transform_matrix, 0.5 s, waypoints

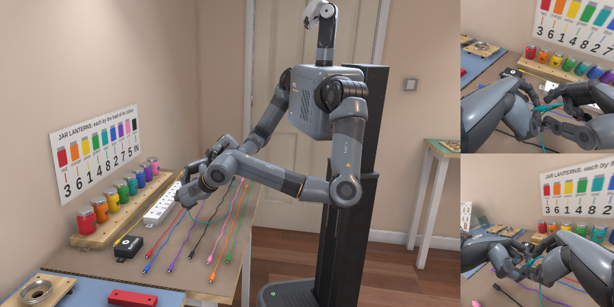R 543 115 149, 19 67 -72, 98 -20 7, 10, tips 25 28 123, 25 67 124, 6 44 75, -13 40 67. L 552 139 125, -9 -70 -71, -95 -15 26, 0, tips 17 -35 107, 25 -56 109, 6 -45 63, -14 -42 57. Base. Camera 597 1139 617, -17 -93 -31, -98 17 1
right matrix: 0.093 0.978 0.187 0.543 0.713 -0.197 0.673 0.115 0.695 0.071 -0.716 0.149; gripper: 0.010; thumb: 0.025 0.028 0.123; index: 0.025 0.067 0.124; middle: 0.006 0.044 0.075; ring: -0.013 0.040 0.067
left matrix: 0.290 -0.953 -0.086 0.552 -0.698 -0.150 -0.701 0.139 0.655 0.263 -0.708 0.125; gripper: 0.000; thumb: 0.017 -0.035 0.107; index: 0.025 -0.056 0.109; middle: 0.006 -0.045 0.063; ring: -0.014 -0.042 0.057
base: 0.000 0.000 0.000

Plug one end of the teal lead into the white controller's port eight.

right matrix: 0.095 0.985 0.142 0.543 0.718 -0.167 0.676 0.115 0.689 0.037 -0.724 0.150; gripper: 0.012; thumb: 0.024 0.026 0.124; ring: -0.013 0.040 0.066
left matrix: 0.292 -0.952 -0.087 0.552 -0.698 -0.150 -0.700 0.139 0.653 0.265 -0.709 0.125; thumb: 0.019 -0.042 0.103; index: 0.024 -0.049 0.105; ring: -0.013 -0.042 0.057
